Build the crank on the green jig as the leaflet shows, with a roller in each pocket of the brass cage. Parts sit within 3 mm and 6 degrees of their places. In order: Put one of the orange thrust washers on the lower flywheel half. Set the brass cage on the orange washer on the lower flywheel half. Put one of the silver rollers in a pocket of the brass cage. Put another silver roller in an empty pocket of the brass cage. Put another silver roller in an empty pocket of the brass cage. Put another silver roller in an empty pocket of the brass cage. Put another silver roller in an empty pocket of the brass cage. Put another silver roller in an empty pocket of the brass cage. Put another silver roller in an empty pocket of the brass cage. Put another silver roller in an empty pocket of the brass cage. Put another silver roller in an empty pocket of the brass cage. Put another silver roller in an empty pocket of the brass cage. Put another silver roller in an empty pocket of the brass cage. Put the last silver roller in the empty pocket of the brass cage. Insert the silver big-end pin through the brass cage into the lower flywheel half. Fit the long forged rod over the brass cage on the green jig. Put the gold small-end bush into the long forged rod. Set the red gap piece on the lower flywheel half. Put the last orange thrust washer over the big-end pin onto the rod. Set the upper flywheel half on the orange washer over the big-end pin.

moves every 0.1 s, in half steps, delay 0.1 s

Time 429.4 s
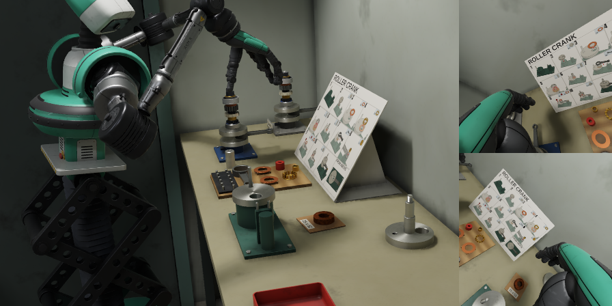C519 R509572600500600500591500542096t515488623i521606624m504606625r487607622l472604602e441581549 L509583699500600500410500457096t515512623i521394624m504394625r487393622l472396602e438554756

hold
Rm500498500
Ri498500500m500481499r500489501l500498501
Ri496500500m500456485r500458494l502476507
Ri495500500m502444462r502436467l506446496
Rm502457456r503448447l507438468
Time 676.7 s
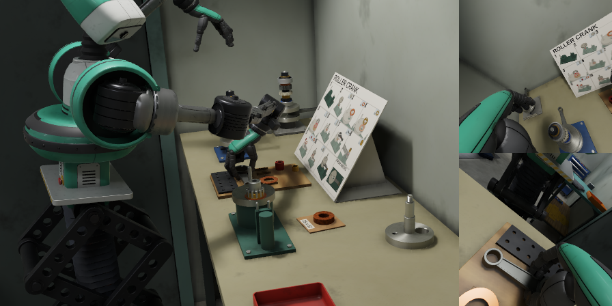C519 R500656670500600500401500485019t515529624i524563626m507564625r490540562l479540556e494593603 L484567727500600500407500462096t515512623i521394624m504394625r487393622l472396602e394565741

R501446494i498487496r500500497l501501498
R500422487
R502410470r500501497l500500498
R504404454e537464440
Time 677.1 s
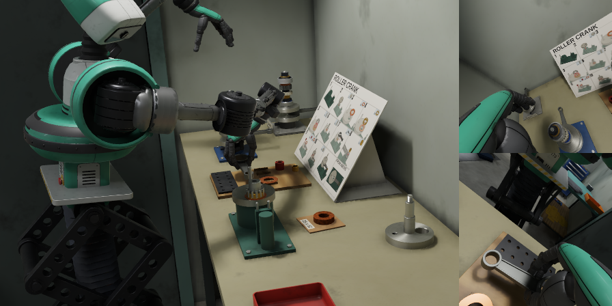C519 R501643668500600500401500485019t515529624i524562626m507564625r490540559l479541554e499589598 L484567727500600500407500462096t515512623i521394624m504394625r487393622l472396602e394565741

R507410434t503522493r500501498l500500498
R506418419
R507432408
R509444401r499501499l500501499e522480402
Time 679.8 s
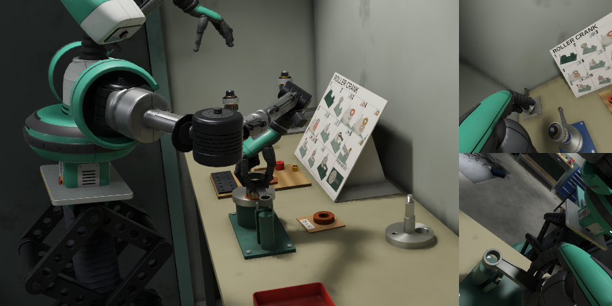C519 R508628578500600500401500486019t516529624i524562626m507564625r490543556l478542551e489578516 L484567727500600500407500462096t515512623i521394624m504394625r487393622l472396602e394564741

R499498506497502502500
R499500508495504504500
R498504504
R498508501
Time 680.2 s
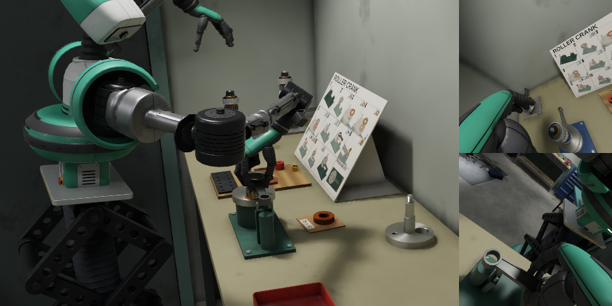C519 R508629579498600498401498487019t516529624i524562626m507564625r490543556l478542551e490579518 L484567727500600500407500462096t515512623i521394624m504394625r487393622l472396602e394564741

R499510498
R500508500
R500506500
R500504500
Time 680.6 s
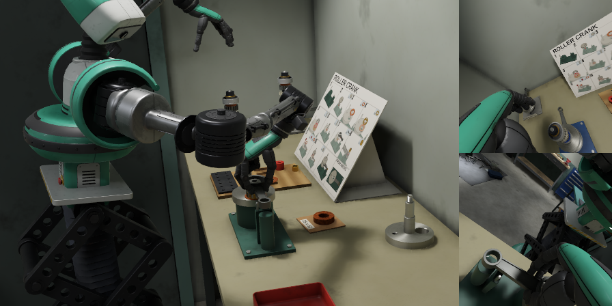C519 R508631579498600498401498487019t516529624i524562626m507564625r490543556l478542551e490580518 L484567727500600500407500462096t515512623i521394624m504394625r487393622l472396602e394564741

R500506500
R500510500
R498512501
R500498500
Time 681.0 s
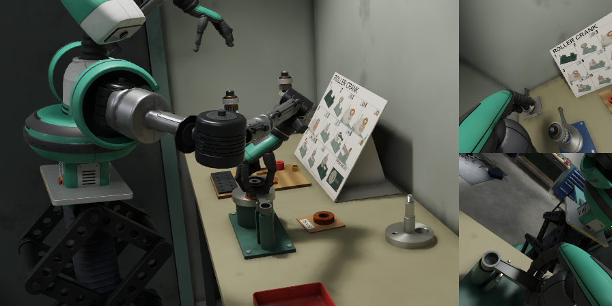C519 R508633579498600498401498487019t516529624i524562626m507563625r490543556l478542551e490580518 L484567727500600500407500462096t515512623i521394624m504394625r487393622l472396602e394564741

R500492500
hold
hold
hold
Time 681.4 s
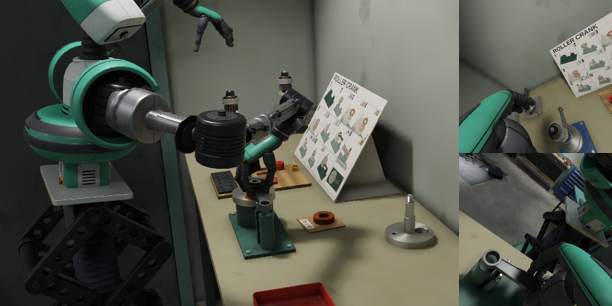C519 R508632579498600498401498487019t516529624i524562626m507564625r490543556l478542551e490580518 L484567727500600500407500462096t515512623i521394624m504394625r487393622l472396602e394564741

hold
hold
R498502501
R498506501
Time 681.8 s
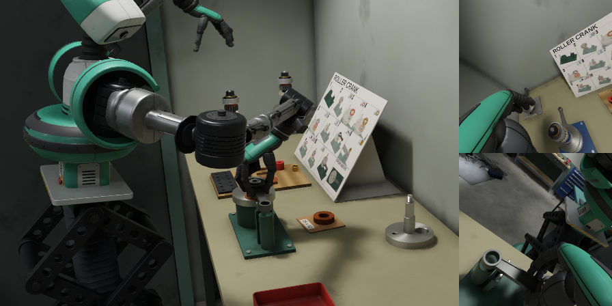C519 R508632579498600498401498487019t516529624i524562626m507564625r490543556l478542551e490580518 L484567727500600500407500462096t515512623i521394624m504394625r487393622l472396602e394564741

R500510500
R500510500
R500510500
R500510500500502500500
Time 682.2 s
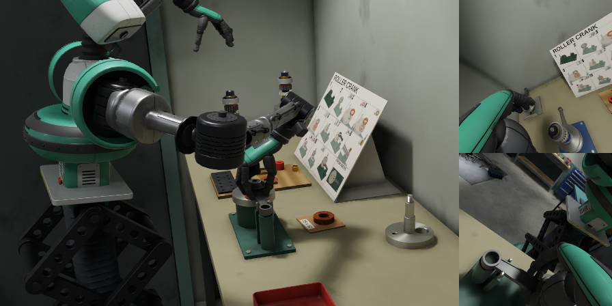C519 R508635579498600498401498487019t516529624i524562626m507564625r490543556l478542551e490581518 L484567727500600500407500462096t515512623i521394624m504394625r487393622l472396602e394564741

R500508500
hold
hold
hold
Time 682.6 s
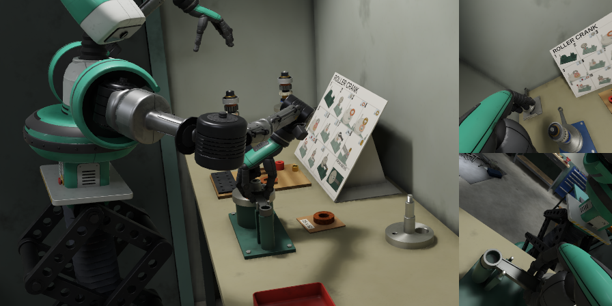C519 R508636579498600498401498488019t516529624i524562626m507564625r490543556l478542551e490581518 L484567727500600500407500462096t515512623i521394624m504394625r487393622l472396602e394564741

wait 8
R500500500t502517495i498490497m499493497
Rt501506499i499497499m500497499
Rt500499500i500501500m500501500
Rt500499500i500501500m500501500
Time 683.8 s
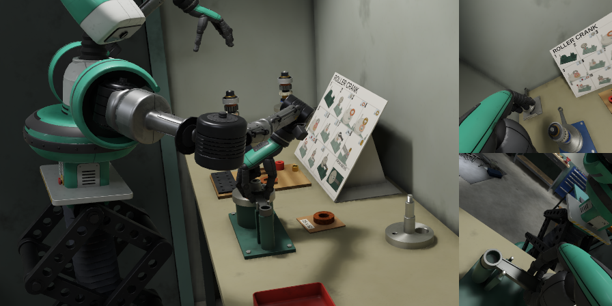C519 R508636579498600498401498488021t516528625i524563626m507565625r490543556l478542551e490581518 L484567727500600500407500462096t515512623i521394624m504394625r487393622l472396602e394564741

Rt500498500i500502500m500502500
Rt500498500i500502500m500502500
Rt500495500i500507500m500505500r500499501l500499501
Rt500494500i500508500m500506500r500500503l500500503
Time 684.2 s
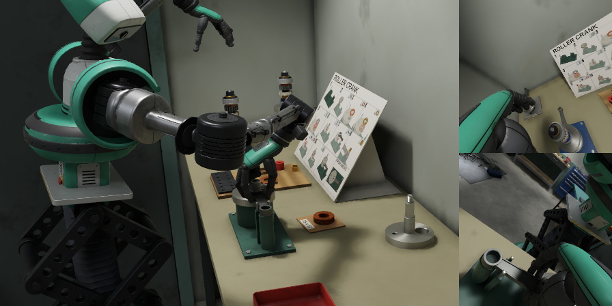C519 R508636579498600498401498488027t515525625i524567626m507568626r490543556l478542551e490581518 L484567727500600500407500462096t515512623i521394624m504394625r487393622l472396602e394564741

Rt500496500r500499504l500499503
Ri499503499r500499503l501498506
Ri499500499m499501500r500498506
Rl500500503
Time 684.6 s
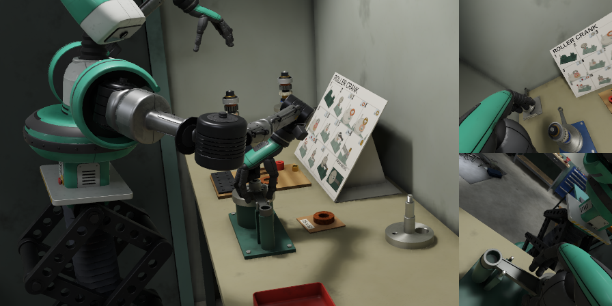C519 R508636579498600498401498488037t515521624i524573625m507572626r490541561l479539557e490581518 L484567727500600500407500462096t515512623i521394624m504394625r487393622l472396602e394564741

Rr500499505l500500502
Rr500500502l500500502
R500496500
R500474500r500500501
